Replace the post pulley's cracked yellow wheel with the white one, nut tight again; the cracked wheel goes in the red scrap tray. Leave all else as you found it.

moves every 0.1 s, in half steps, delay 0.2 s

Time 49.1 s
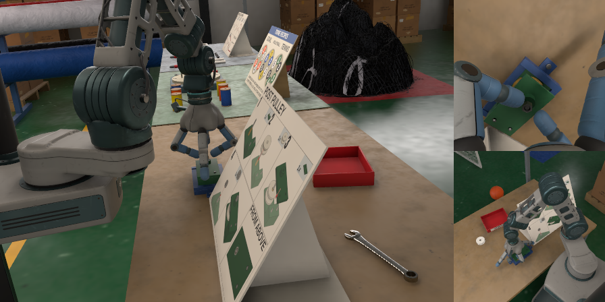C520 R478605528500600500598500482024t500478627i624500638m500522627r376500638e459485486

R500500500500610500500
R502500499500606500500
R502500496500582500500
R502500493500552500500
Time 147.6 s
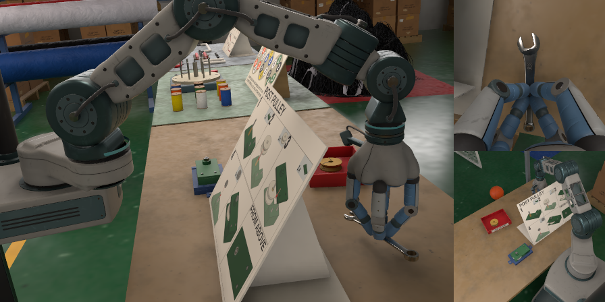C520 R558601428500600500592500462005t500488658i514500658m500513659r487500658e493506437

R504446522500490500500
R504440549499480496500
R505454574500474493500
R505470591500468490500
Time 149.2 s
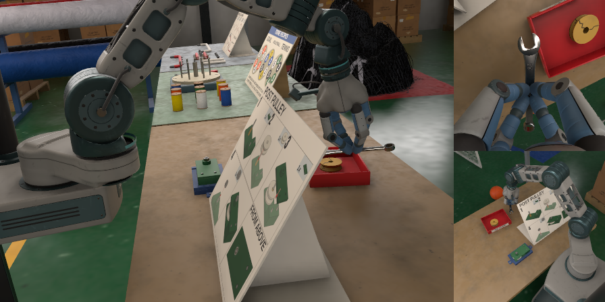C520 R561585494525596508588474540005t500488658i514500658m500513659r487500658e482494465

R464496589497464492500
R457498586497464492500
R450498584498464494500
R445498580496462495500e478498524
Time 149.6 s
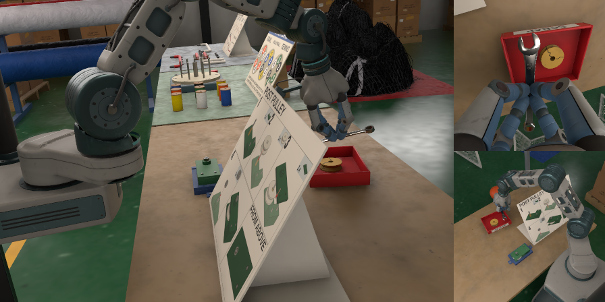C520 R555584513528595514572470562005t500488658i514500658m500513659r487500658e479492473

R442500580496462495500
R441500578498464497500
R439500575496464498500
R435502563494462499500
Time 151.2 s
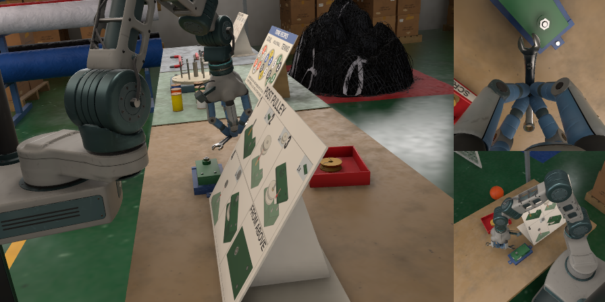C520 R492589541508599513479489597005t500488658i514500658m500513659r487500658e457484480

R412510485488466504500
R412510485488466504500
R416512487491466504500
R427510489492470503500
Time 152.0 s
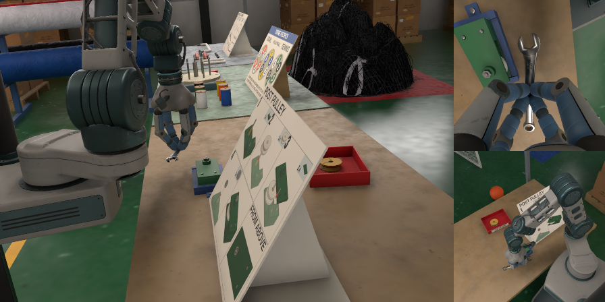C520 R459593535501600501439499579005t500488658i514500658m500513659r487500658e448482479

R494500499498410501500
R500500500498390501500
R500500500500386500500
R500498500502386499500
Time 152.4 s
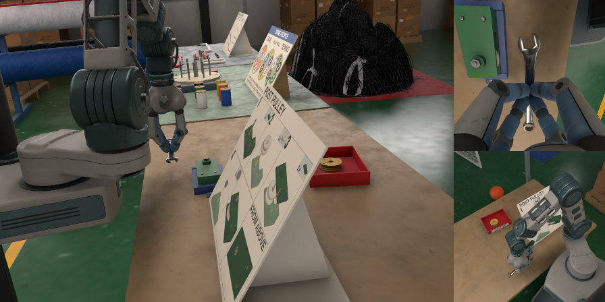C520 R456593535499600500410499543005t500488658i514500658m500513659r487500658e449481480

R500500500502394499500
R502512499499434498500
R500522500499474498500
R500524500
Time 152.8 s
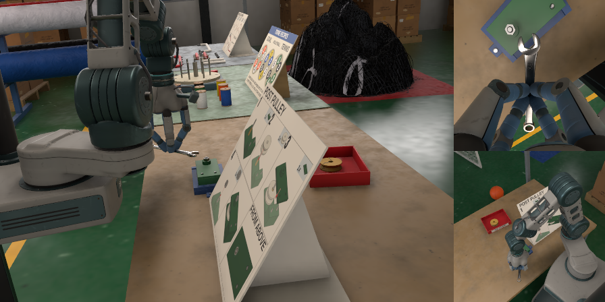C520 R456594535500600500406500467005t500488658i514500658m500513659r487500658e449481481

R500518500
R502510499
hold
hold
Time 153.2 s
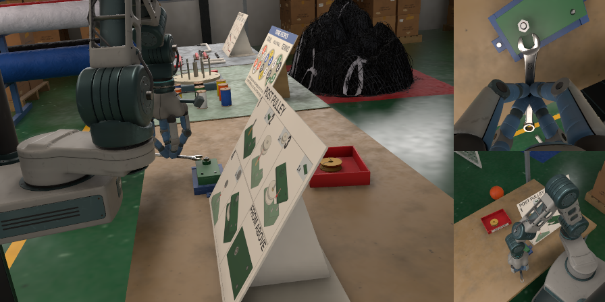C520 R456598535500600500407500462005t500488658i514500658m500513659r487500658e449482484

hold
hold
R503498500500498500500
R507498500
R510498500
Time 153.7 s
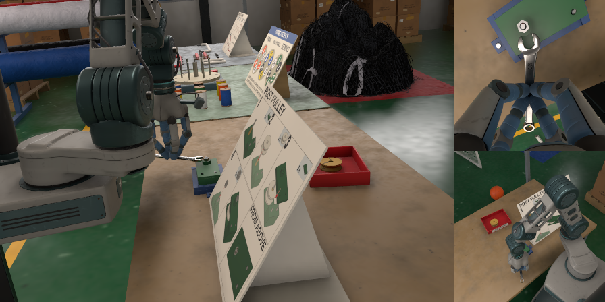C520 R456598535500600500407500462005t500488658i514500658m500513659r487500658e449482484

R512498499
R512498499
R509500498
R509500498
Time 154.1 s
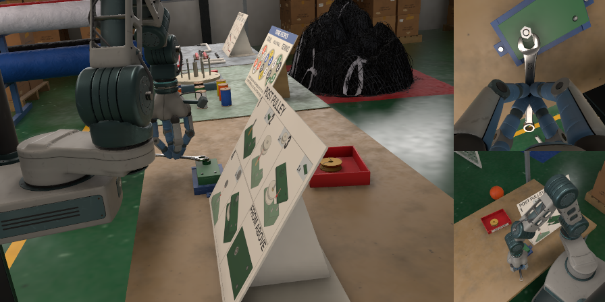C520 R458598534500600500408500462005t500488658i514500658m500513659r487500658e450482484

R510500497
R512500499
R507500500
hold
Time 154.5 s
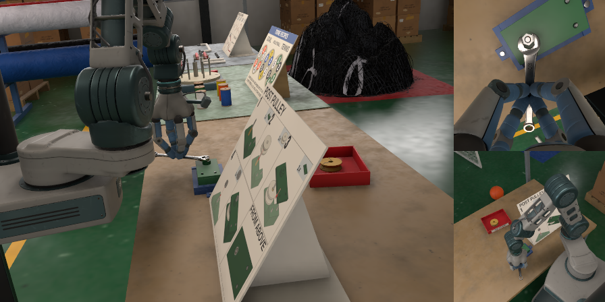C520 R460598534500600500408500462005t500488658i514500658m500513659r487500658e451482484

hold
R502498503500506500500
R506498508500514500500
R508500514500524500500e501510504
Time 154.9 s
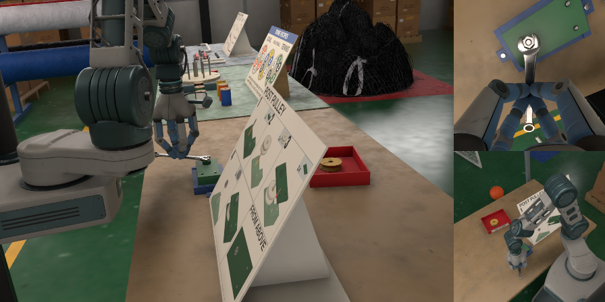C520 R461598534500600500407500463005t500488658i514500658m500513659r487500658e451482484

R511500519500532500500
R514500519500536500500
R515500521500538500500
R517500520502538499500
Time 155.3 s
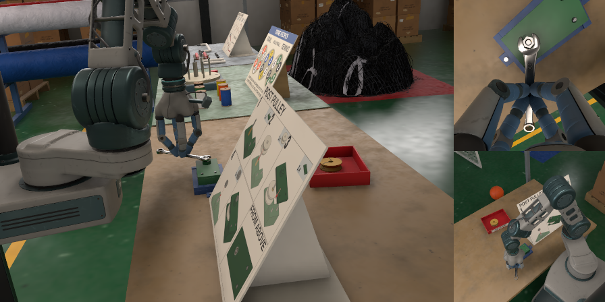C520 R463598538500600499401500483005t500488658i514500658m500513659r487500658e452484486

R517500517502538499500
R519500516500538500500
R521500515500538500500
R522500513500538500500
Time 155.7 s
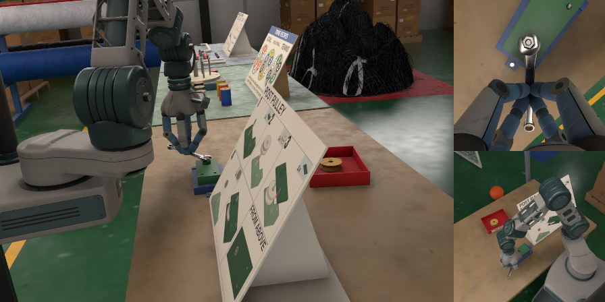C520 R466598542500600500401500511005t500488658i514500658m500513659r487500658e454485489

R524500512502540499500
R526500511502540499500
R526500508502538499500
R525500507500538500500
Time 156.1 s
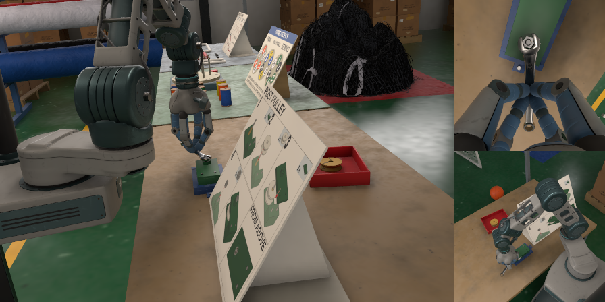C520 R471598545500600500408500538005t500488658i514500658m500513659r487500658e456486492

R526500505500540500500
R527500503500540500500
R528498501502540499500
R527500500500540497500
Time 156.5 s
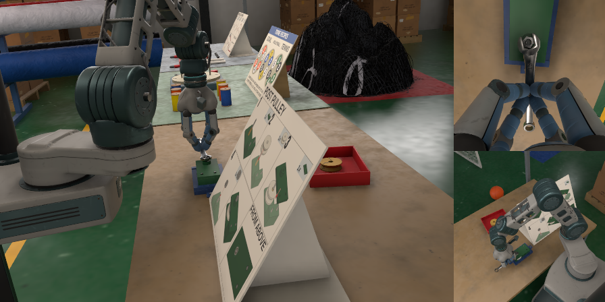C520 R476598546499600500421500562005t500488658i514500658m500513659r487500658e458488493

R528500497499540498500
R528500494500540500500
R528500494500540500500
R528498491500542497500
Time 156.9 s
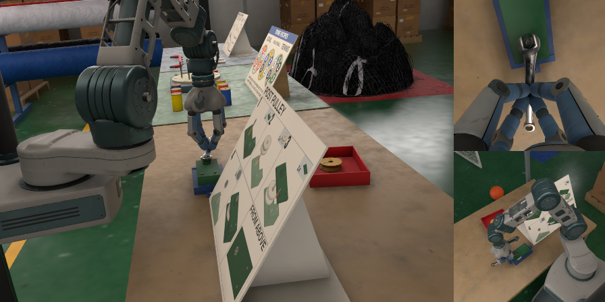C520 R481598546499600500441500581005t500488658i514500658m500513659r487500658e461488494

R527500490499542498500
R526500488500542500500
R527500485500542500500
R525498484500542497500
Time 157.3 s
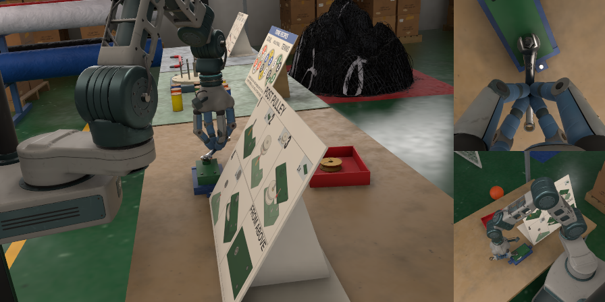C520 R486598545499600500465500594005t500488658i514500658m500513659r488500658e463489493

R524498482499542498500e505504486
R525500479499544498500
R523500478500544500500
R522500476500544500500
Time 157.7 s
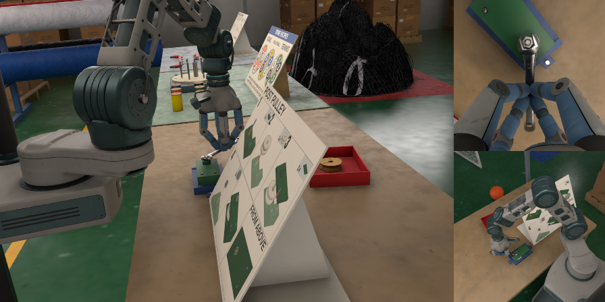C520 R491598542500600500491500600006t500488658i514500658m500513659r488500658e464489491

R521500475499544498500
R520500473499544498500
R519500471499544498500
R516500471497542500500
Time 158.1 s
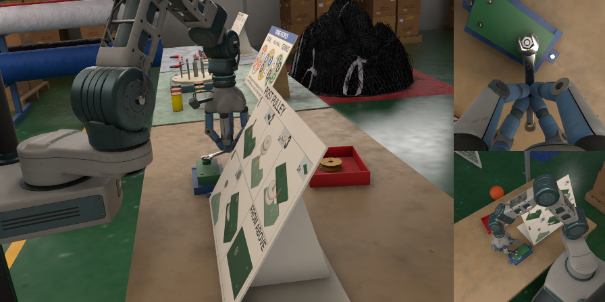C520 R494598538500600501519499598005t500489658i514500658m500513659r488500658e465489489

R513500473497538500500
R509500476499532498500
R507500480499526498500
R505500484497518500500
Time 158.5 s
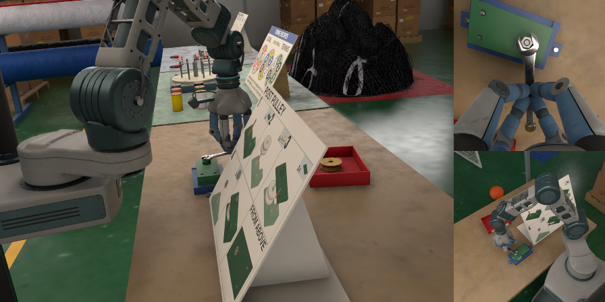C520 R496598535500600501540499592006t500489658i514500658m500513659r488500658e465488487

hold
hold
R504500485499516498500
R506500478497526500500
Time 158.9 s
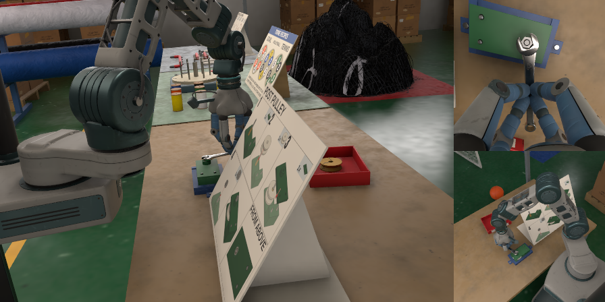C520 R497598534500600501544499590006t500489658i514500658m500513659r488500658e466488486

R507500472498536501500
R506500468498542501500
R505500466497544500500
R503500468497542500500
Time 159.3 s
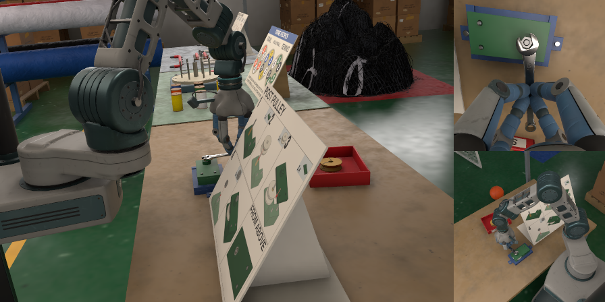C520 R498598531500600501559499581006t500489658i514500658m500513659r488500658e466487484

R501500472497536500500
R501500474497530500500
hold
hold
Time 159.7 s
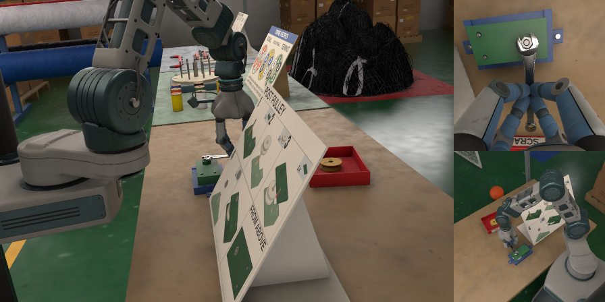C520 R498598527500600501573499568006t500489658i514500658m500513659r488500658e465486482

R499500486
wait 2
R501500492498506501500
R500500497498498501500
R500500503498494501500
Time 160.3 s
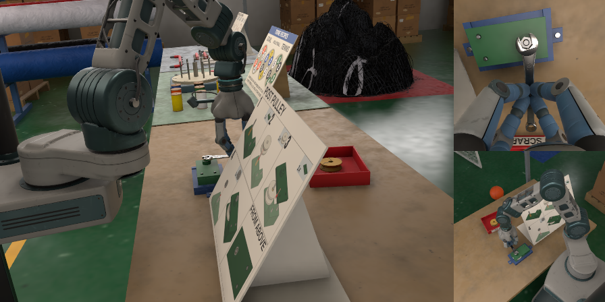C520 R498598527501600501573499568006t500489658i514500658m500514659r489500658e465486482

R499500506497490500500
R501500504
hold
R500500500
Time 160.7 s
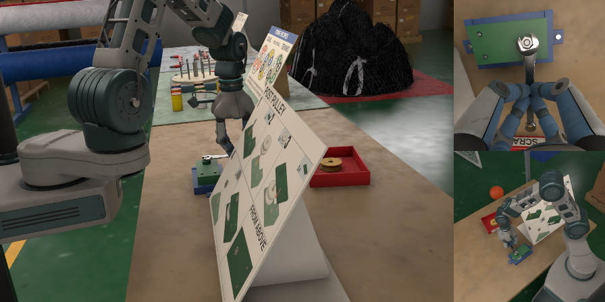C520 R498598528500600501569499573005t500489658i514500658m500513659r488500658e465487483

hold
R498500501500498500500
hold
R500500500500496500500
R504498502
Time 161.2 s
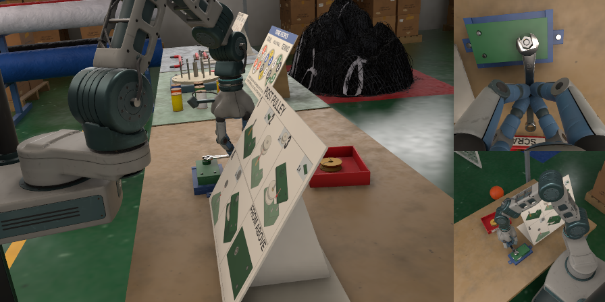C520 R498598528500600500569500573005t500490657i514500658m500513659r488500658e465487483

R508498501
R511500502
R512500503
R512500503
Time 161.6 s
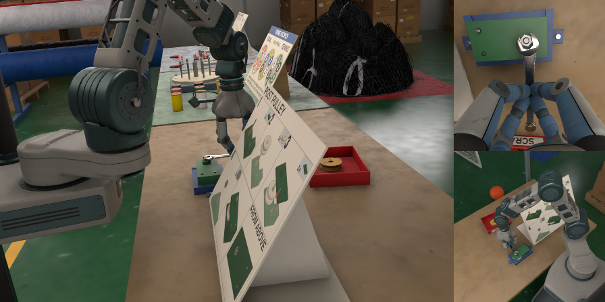C520 R499598529500600500568500574005t500490657i514500658m500513659r488500658e466487484

R511500504
R510500503
R510498503
hold
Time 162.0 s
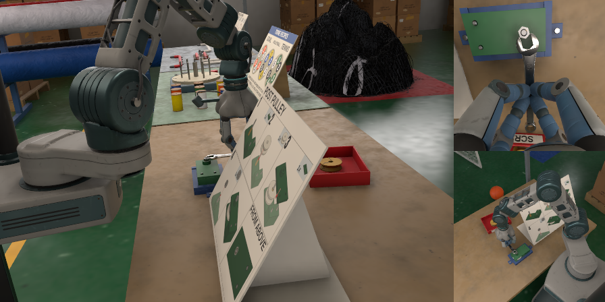C520 R501598530500600500568500574005t500490657i514500658m500513659r488500658e467488485

hold
hold
R514494505503508498500
R530488510508518497500
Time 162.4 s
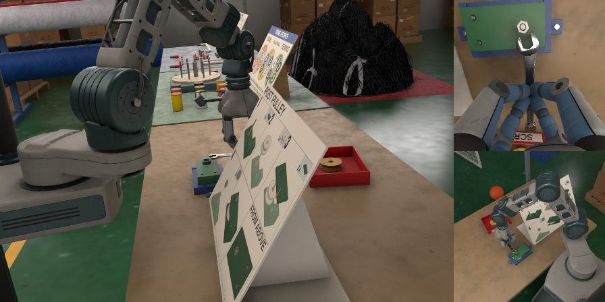C520 R502598530500600500567500574005t500489657i514500658m500513659r488500658e468488485

R544480512511526494500e509506488
R551478515512530493500e510504490
R555476517514532492500e510504490
R557476520514532492500
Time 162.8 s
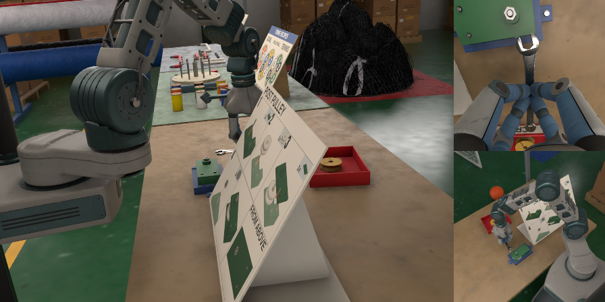C520 R509595532504600505577494563005t500489658i514500658m500513659r488500658e469489483

R557474517514534492500
R556474516513534490500
R557476513513534490500
R558478507514534492500
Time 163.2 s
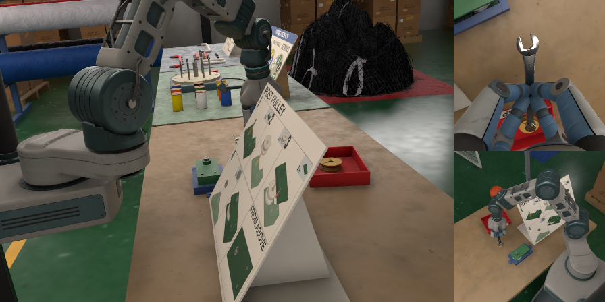C520 R521590536511598513590484542005t500489658i514500658m500513659r488500658e472489482

R561480492512534493500
R564482475510534493500
R564486455508536494500
R564490438508536497500
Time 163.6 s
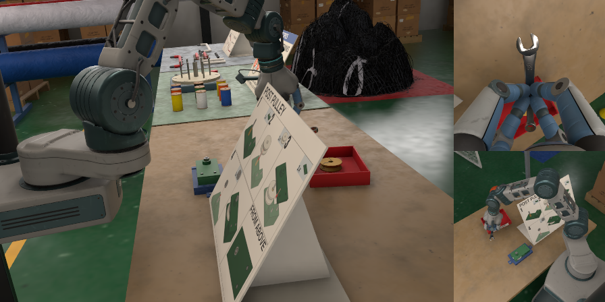C520 R534586537521596518596476517005t500489658i514500658m500513659r488500658e474490481

R566494424506536498500
R566498414504534499500
R560500406503532500500
R553500404501528502500
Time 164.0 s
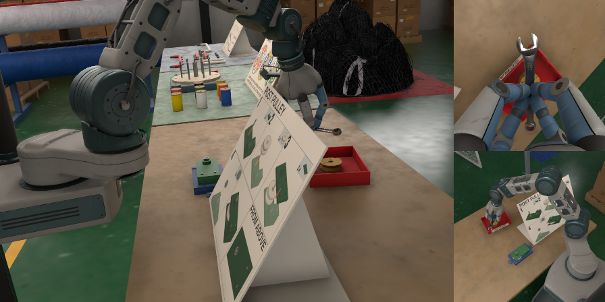C520 R548584523527595516596474490005t500489658i514500658m500513659r488500658e478490475

R542502399501524504500e517512455
R531506397499520506500
R520508393499514508500
R512510394497510510500
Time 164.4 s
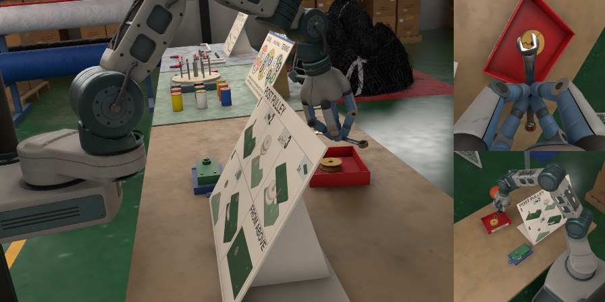C520 R559584502527595512593477471005t500489658i514500658m500513659r488500658e481492466

R506510394497508510500
R502510394496508511500
R499510394495506514500
R496512396495504514500
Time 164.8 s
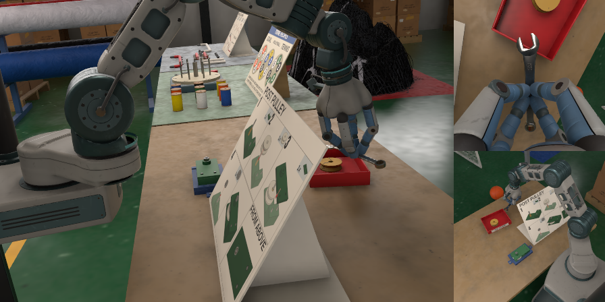C520 R561586480522597508592483464005t500489658i514500658m500513659r488500658e484493457

R493514396497502512500
R492512394497502512500
R493512396495504514500
R494514398494504512500e515528457
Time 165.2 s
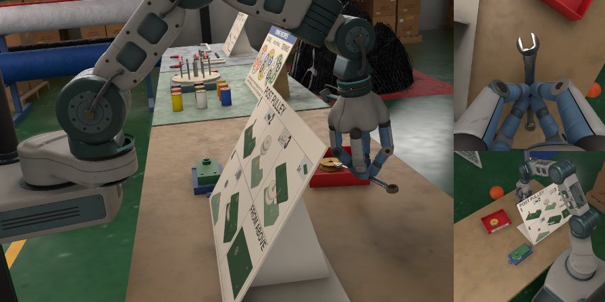C520 R560589457512599505592490462005t500489658i514500658m500513659r488500658e486496448

R494518398494502512500
R493524403496502511500
R496546434497502510500
R498568467
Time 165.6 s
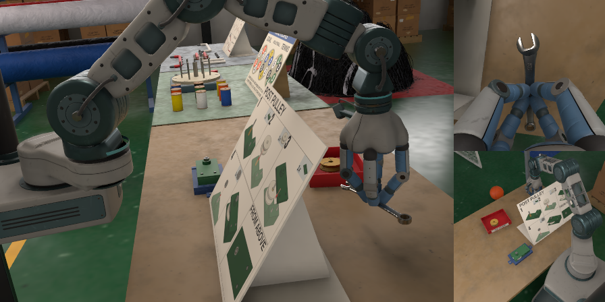C520 R558593435503600501592498461005t500489658i514500658m500513659r488500658e490502439

R499572488
R499560498
R500544500
R500530500
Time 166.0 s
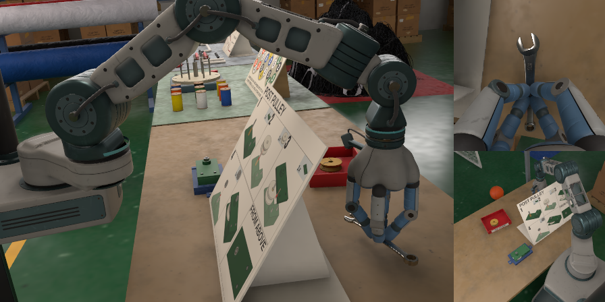C520 R558606428499600501592501460005t500489658i514500658m500513659r488500658e494509437

R500514500
hold
hold
hold
